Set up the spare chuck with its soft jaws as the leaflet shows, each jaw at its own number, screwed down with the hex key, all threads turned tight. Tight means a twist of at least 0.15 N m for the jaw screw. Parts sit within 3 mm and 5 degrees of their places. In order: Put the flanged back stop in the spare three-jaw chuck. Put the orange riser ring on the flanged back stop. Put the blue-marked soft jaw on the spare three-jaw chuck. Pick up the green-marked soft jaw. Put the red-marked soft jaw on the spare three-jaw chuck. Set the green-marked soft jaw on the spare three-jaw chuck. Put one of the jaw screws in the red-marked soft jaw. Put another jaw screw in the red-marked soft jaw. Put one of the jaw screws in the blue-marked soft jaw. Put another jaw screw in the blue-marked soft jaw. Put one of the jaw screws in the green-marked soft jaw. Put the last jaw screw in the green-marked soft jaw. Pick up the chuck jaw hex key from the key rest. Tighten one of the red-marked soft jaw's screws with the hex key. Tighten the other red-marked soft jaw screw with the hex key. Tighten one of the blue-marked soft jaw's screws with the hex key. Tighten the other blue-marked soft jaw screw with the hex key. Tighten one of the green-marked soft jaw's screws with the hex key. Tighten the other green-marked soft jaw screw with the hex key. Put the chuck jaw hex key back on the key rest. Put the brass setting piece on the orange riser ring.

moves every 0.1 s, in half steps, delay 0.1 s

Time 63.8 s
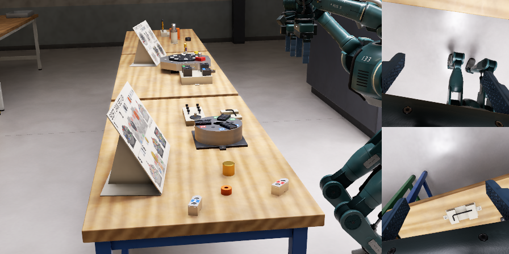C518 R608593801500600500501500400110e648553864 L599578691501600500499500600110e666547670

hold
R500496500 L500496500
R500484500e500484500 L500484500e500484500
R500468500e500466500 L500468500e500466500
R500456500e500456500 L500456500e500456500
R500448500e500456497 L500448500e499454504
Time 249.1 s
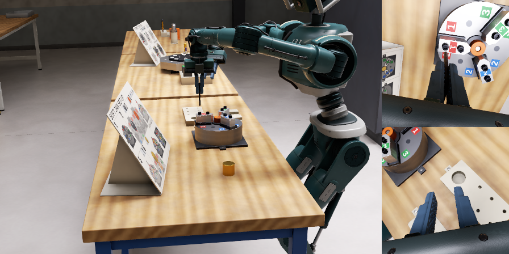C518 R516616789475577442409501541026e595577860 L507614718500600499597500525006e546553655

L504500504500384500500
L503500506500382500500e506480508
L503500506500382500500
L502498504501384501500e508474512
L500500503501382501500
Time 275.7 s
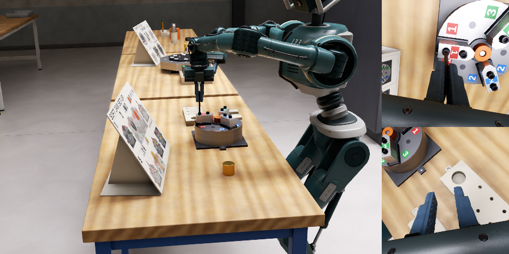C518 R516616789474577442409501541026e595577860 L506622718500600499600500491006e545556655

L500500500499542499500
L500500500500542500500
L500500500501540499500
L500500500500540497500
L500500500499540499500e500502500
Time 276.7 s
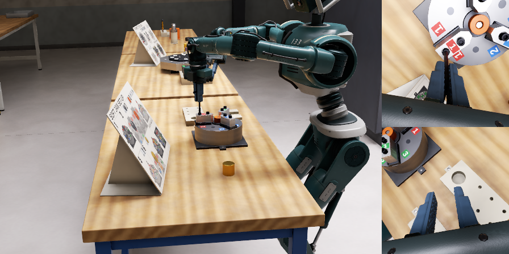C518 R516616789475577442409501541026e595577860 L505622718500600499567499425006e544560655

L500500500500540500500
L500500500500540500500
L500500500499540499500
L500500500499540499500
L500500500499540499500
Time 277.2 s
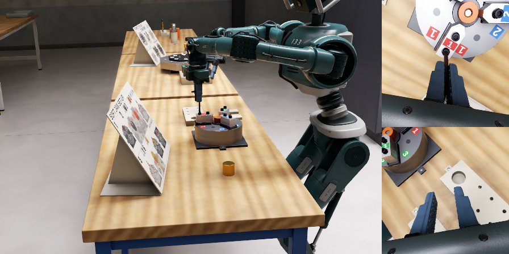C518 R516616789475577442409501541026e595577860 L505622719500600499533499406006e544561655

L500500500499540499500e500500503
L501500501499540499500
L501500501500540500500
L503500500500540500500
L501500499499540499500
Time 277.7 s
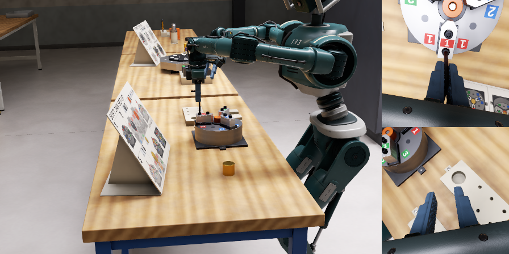C518 R516616789475577442409501541026e595577860 L505622719499600499496499400006e544562655

L500500500499542499500
L500500500499542499500e499500504
L500500500499540499500
L503500500499540499500
L503500500499540499500
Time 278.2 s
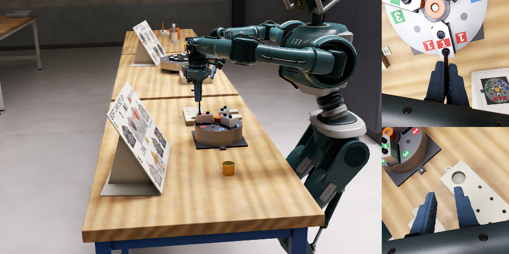C518 R516616789475577442409501541026e595577860 L505622719500600499454499411006e543563656

L503500500500540500500
L500500500500540500500
L500500500499540499500e500498503
L500500500499540499500
L503500500499538501500
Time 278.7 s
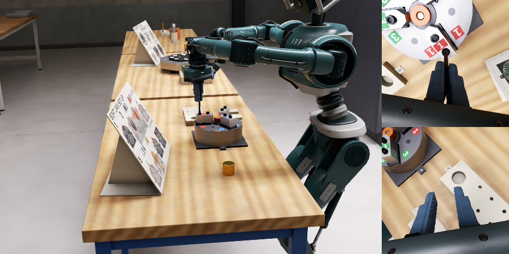C518 R516616789474577442409501541026e595577860 L506622720500600499424500435006e543564656

L501500499499524501500
hold
hold
L500494500
L499488499499492499500
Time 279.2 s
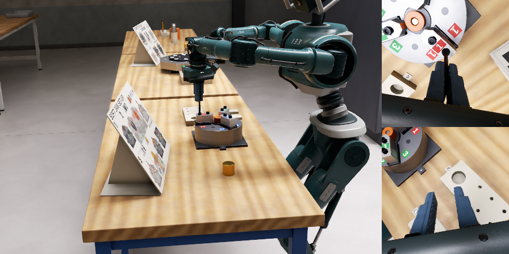C518 R516616789475577442409501541026e595577860 L506622720500600499420499440006e543564656

L497482497500454500500
L496484499500414500500e504482501
L496486499500398500500e504478504
L499488499500396500500e504480501
L501488496500394500500e504482498
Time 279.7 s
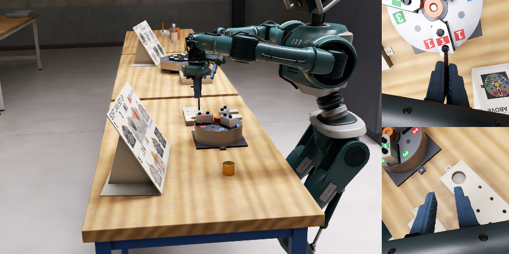C518 R516615789474577442409501541026e595577860 L505618719500600499490499400006e544560656

L500488494500394500500e504484498
L501490496500394500500e504484498
L501490496500394500500e506482497
L504494496500394500500e506482497
L504498496500394500500
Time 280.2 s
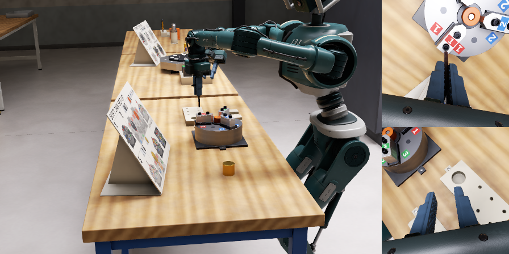C518 R516616789474577442409501541026e595577860 L505615718500600499572499431006e545555655

L504500498500394500500e506484500
L504500498500394500500
L506498500500394500500e506480503
L506500500500394500500
L506500503500394500500e507478507
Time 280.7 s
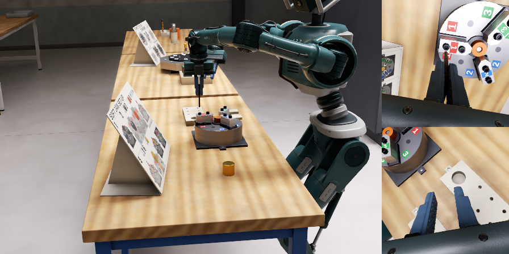C518 R516615789474577442409501541026e595577860 L507616718500600499594500533006e547551656

L506500503500400500500
L503498503500438500500
hold
L499500499500496500500
hold
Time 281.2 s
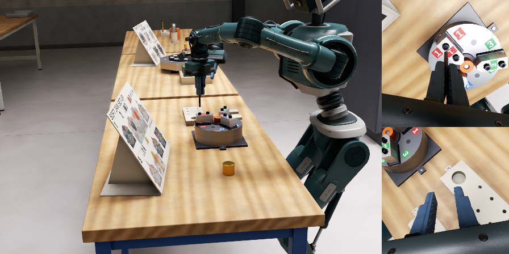C518 R516616789475577442409501541026e595577860 L507615718500600499575501566006e547548657

hold
L500500500
L500504500
L500520500
L500534503
L500528503
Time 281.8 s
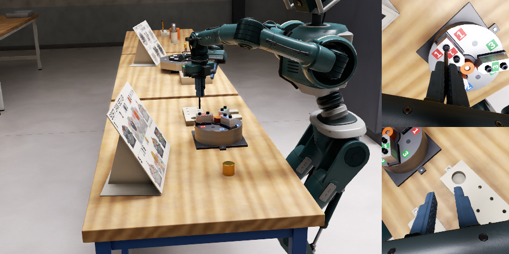C518 R516616789474577442409501541026e595577860 L507620718500600499575501566006e547550657

L500514500
L500506500
L500508500
hold
hold
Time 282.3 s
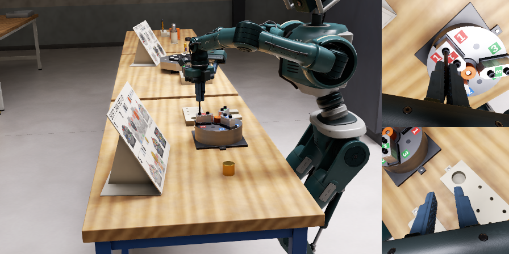C518 R516616789475577442409501541026e595577860 L507622718500600499575501566006e546552657

hold
L501500499501518499500e500498500
L499500499501534499500
L500500500500540500500
L500500500499540499500
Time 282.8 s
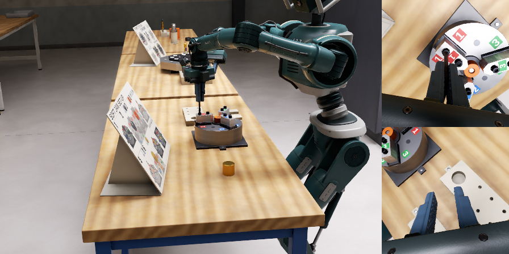C518 R516616789474577442409501541026e595577860 L507622718500600500587500550006e546552656

L500500500499540499500
L500500500500540500500
L500500500500540500500e500504497
L499500499500540500500
L500500500500540500500
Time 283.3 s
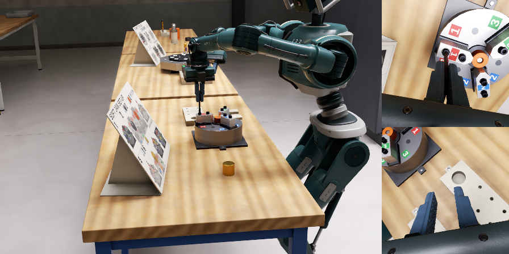C518 R516616789475577442409501541026e595577860 L506622718500600499600500509006e545554656

L499500499501540499500
L500500500500540497500e499504501
L500500500499540499500
L500500500500540500500
L500500500500540500500
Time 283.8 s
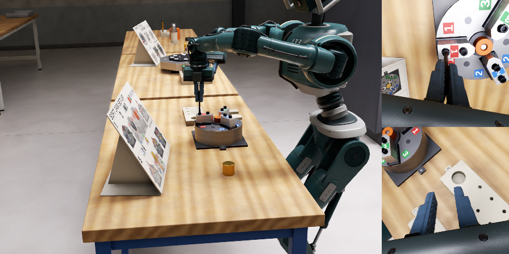C518 R516616789474577442409501541026e595577860 L506622718500600499597500475006e545556656

L500500500500540500500
L500500500499540499500
L500500500499540499500e500500503
L500500500500538500500
L500500500500538500500
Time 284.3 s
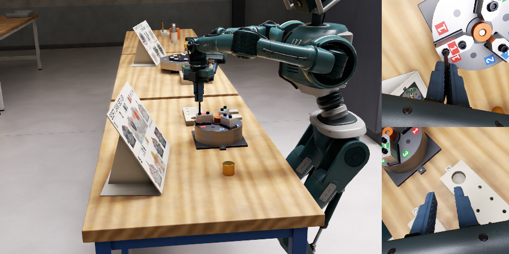C518 R516616789475577442409501541026e595577860 L506622718500600499581499441006e545557655

L500500500499540499500
L500500500500540497500
L500500500500540500500
L500500500500540500500e500500500
L500500500499540499500
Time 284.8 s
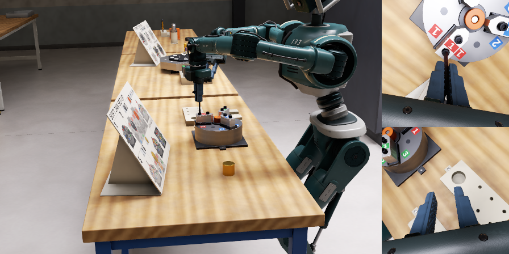C518 R516615789474577442409501541026e595577860 L505622718500600499553499415006e544559655

L500500500499540499500
L500500500500540500500
L500500500500540500500
L500500500499540499500
L500500500499538499500e499500504
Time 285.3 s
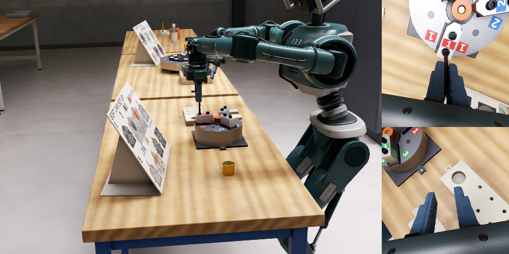C518 R516616789475577442409501541026e595577860 L505622719500600499513499401006e544561655

L501500501500538500500
L501500501500540500500
L501500501499540499500
L500500500499540499500
L500500500500540500500
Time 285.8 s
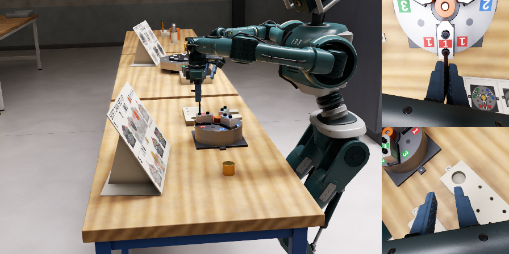C518 R516616789475577442409501541026e595577860 L505622719500600499475499403006e543562656

L500500500500540500500e501498499
L501500501499540499500
L501500501499540499500
L503500500500540500500
L503500500500538500500
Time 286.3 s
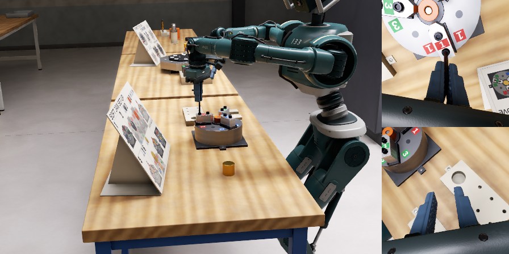C518 R516616789475577442409501541026e595577860 L506622720500600499441499419006e543563656

L500500500499538499500
L500500500499540499500
L501498499500538500500e500498500
L501498499500524500500
hold
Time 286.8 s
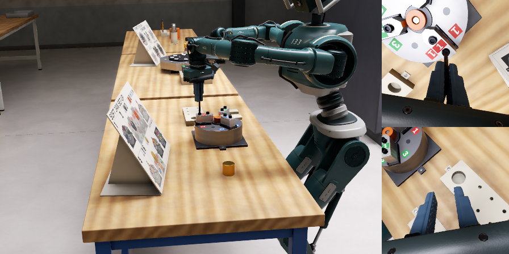C518 R516616789475577442409501541026e595577860 L506622720500600499420500440006e543564655

hold
L500492500
L500486500499492501500
L499484499499454501500
L496486499500416500500e503484503
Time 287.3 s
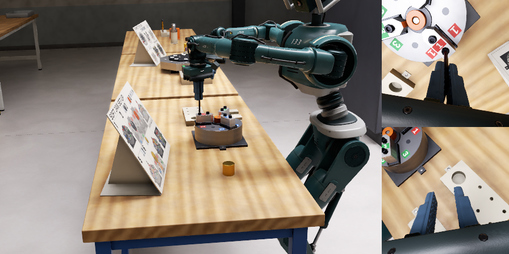C518 R516615789474577442409501541026e595577860 L506620720500600499430499429006e543563656

L496488499501398499500e503478506
L497488497500394500500
L500488497500394500500
L501490496500394500500e504484498
L503488494500394500500e507476498
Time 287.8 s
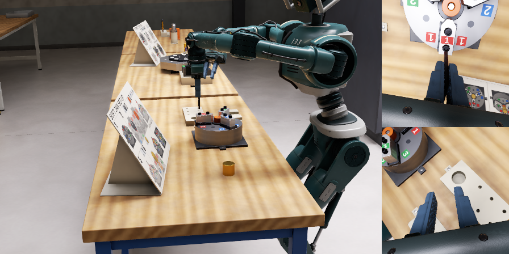C518 R516616789475577442409501541026e595577860 L505617719500600499521499402006e544558656

L503488494500394500500e507478498
L503494497500394500500e506482500
L504498498500394500500
L504500498500394500500
L504500498500394500500e506482503
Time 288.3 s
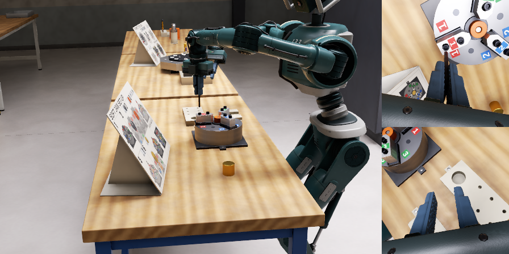C518 R516616789474577442409501541026e595577860 L506615718500600499594499465006e546553656

L504500498500394500500
L504500501500394500500e506480505
L504500501500394500500
L506498503500400500500e506480508
L503500503500438500500
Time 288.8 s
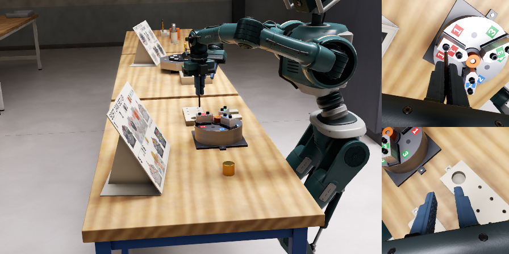C518 R516616789475577442409501541026e595577860 L507615718500600499577501563006e548548657

L500500500500478500500
hold
hold
hold
L500518500
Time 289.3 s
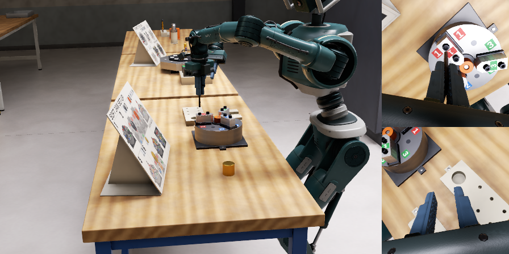C518 R516616789475577442409501541026e595577860 L507615718500600499575500566006e548547657

L500536500
L500530500
L500514500
L500508500
L500508500
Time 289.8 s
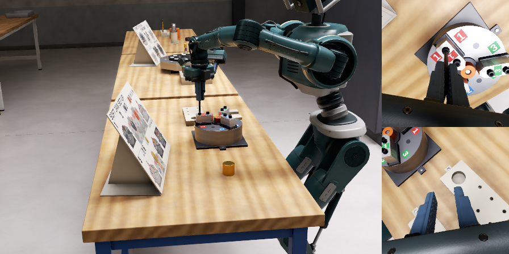C518 R516616789474577442409501541026e595577860 L507622718500600499575500566006e546550657

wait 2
L500504503
L499504504
L497504503
L497502500
hold
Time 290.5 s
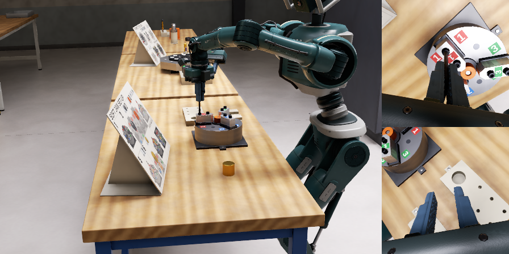C518 R516616789474577442409501541026e595577860 L507622718500600499575501566006e546551658

L499498499
L500498497
L501498496
L503500497e503492500
L504500498
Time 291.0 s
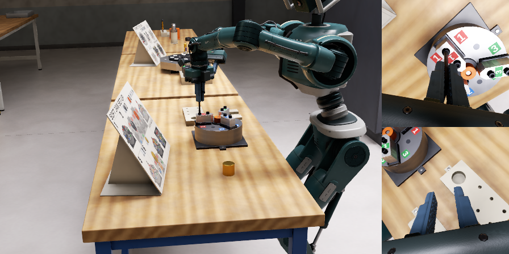C518 R516616789474577442409501541026e595577860 L507622718500600500575500566006e547550657

L504500501
L503500503
L502500504
L500500503
L499502501
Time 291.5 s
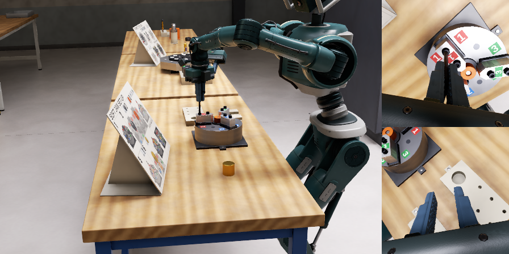C518 R516616789475577442409501541026e595577860 L507622718500600498575501566006e547550658

L500504500
hold
hold
hold
L500500500500516500500
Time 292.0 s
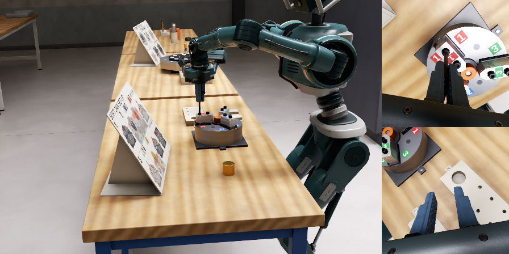C518 R516616789474577442409501541026e595577860 L507622718500600499575501566006e546550658

L499498499501534499500
L499498499501540499500
L500498500500540500500
L500498500500540500500e499502501
L500498500500540500500
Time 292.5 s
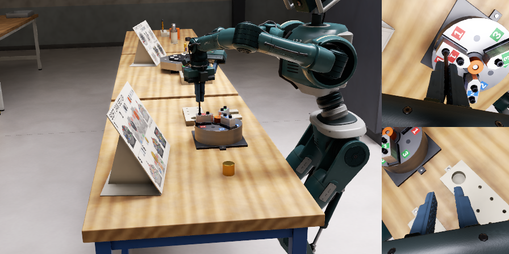C518 R516616789475577442409501541026e595577860 L507622718500600499595500533006e546552657

L500498500500540500500
L500498500500540500500
L500498500501540499500
L500498500501540499500
L500498500500538500500e500500500
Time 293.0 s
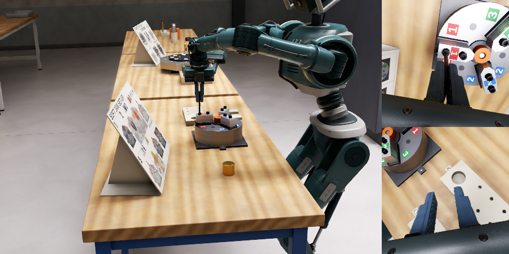C518 R516616789475577442409501541026e595577860 L506622718500600499600500499006e545555656

L500498500500538500500
L500498500500540500500
L500500500500540497500
L500500500500540497500
L500500500500540500500
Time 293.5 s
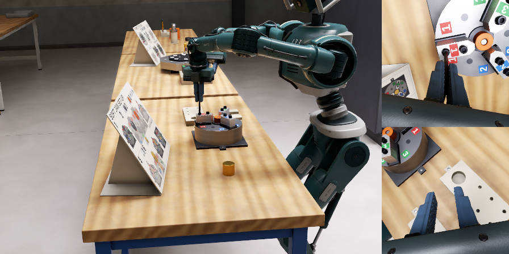C518 R516616789475577442409501541026e595577860 L506622718501600499592499462006e545556656

L500500500500540500500e500500500
L500500500500540500500
L501500501499540499500
L501500501499538499500
L500500500500538500500
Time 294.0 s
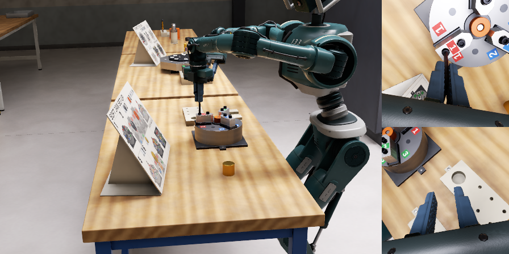C518 R516616789475577442409501541026e595577860 L506622718500600499569499428006e544558656

L500500500501540499500
L500500500500540497500
L501500501499540499500e500500503
L501500501500540500500
L501500501500540500500
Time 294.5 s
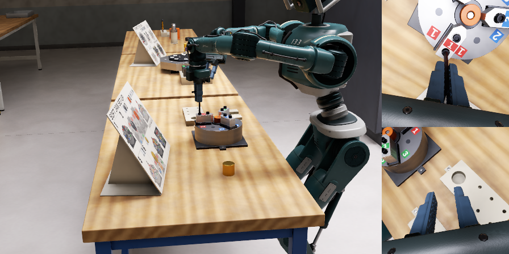C518 R516616789475577442409501541026e595577860 L505622719500600499540499409006e544559656

L501500501499540499500
L501500501499540499500
L501500501501540499500
L500500500501540499500e500500500
L501500501499538499500
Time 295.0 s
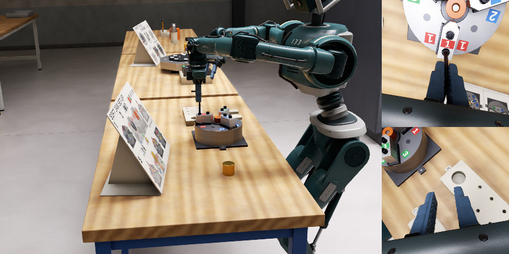C518 R516616789475577442409501541026e595577860 L505622719500600499499499400006e544561656

L501500501499538499500
L501500501500540500500
L501500501500540500500
L500500500499540499500
L500500500499540499500
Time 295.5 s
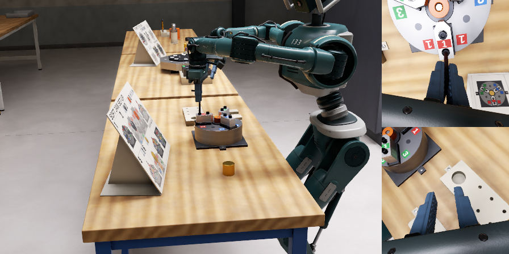C518 R516616789474577442409501541026e595577860 L505622719500600498462499407006e543562656

L501500499500540500500e500498500
L501498499500538500500
L500498500500538500500
L500498500499540499500
L501500501499540499500
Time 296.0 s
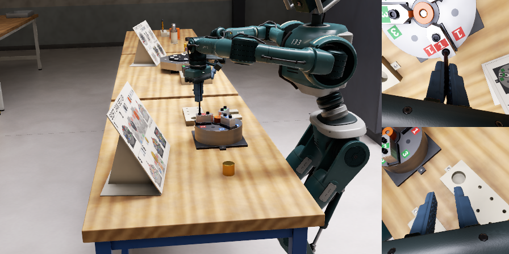C518 R516616789475577442409501541026e595577860 L506622720500600499431499428006e543563656

L503500500500536500500
L501500499500522500500
L500500500500508500500
hold
hold
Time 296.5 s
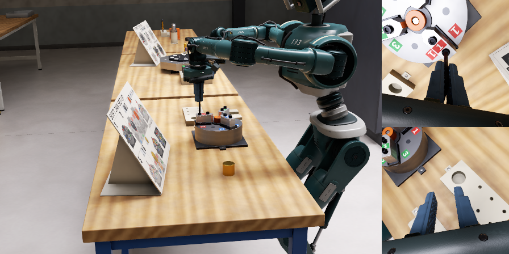C518 R516616789474577442409501541026e595577860 L506622720500600499421499438006e543564656

L500492500
L500486500500492500500
L499484499500456500500e503480503
L496486499500416500500e503478506
L496488499500396500500e503480506
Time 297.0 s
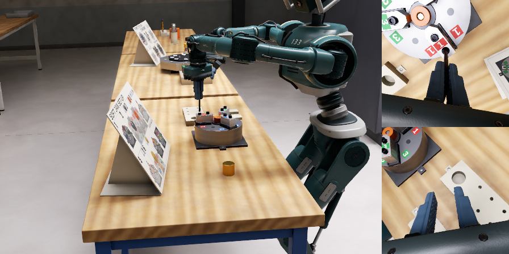C518 R516616789474577442409501541026e595577860 L505619720500600499454499411006e544561656

L498488496500394500500e503482503
L501488496500394500500e504484498
L501488496500394500500e504484498
L501490496500394500500e506482500
L501490496500394500500e506480500
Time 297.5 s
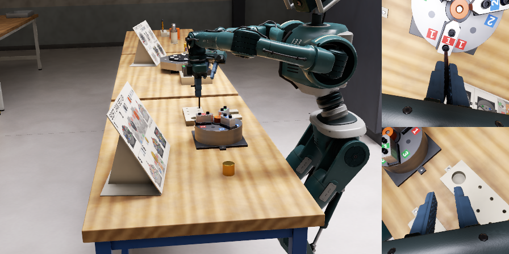C518 R516616789475577442409501541026e595577860 L505616718500600499550499414006e545556656

L503492497500394500500e506482500
L503498497500394500500e506480503
L504500498500394500500
L506500500500394500500
L506500500500394500500e507482501
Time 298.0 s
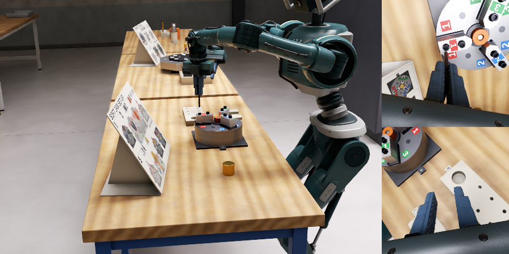C518 R516616789475577442409501541026e595577860 L506616718500600499600500496006e546551656

L503500500500394500500
L503498503500394500500e508478510
L503500503500400500500
L501500501500438500500
L501500501500478500500
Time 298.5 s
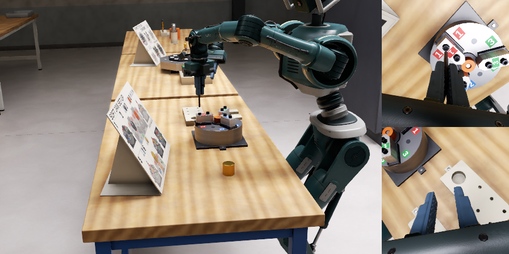C518 R516616789474577442409501541026e595577860 L507615718500600499575500567006e548547658

L500500500
hold
hold
L500518500
L500536500e496510502
L500530500
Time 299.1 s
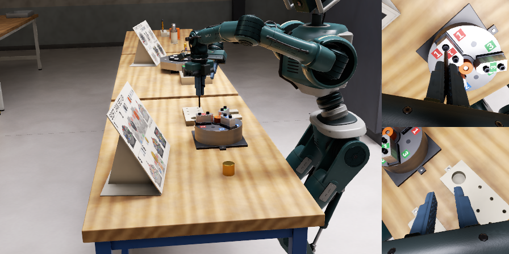C518 R516616789474577442409501541026e595577860 L507619718500600499574501568006e547548658

L500514500
L500508500
L500506500
L500504500
hold
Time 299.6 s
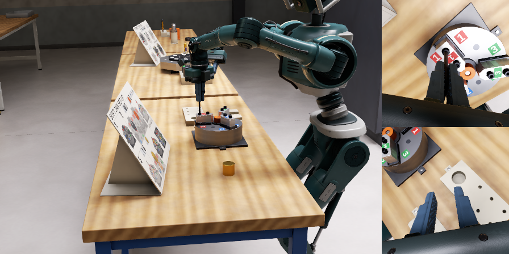C518 R516616789475577442409501541026e595577860 L507622718500600499574501568006e547549659

hold
hold
L500500500500518500500
L500500500500534500500
L499500499501540499500
L500500500501540499500
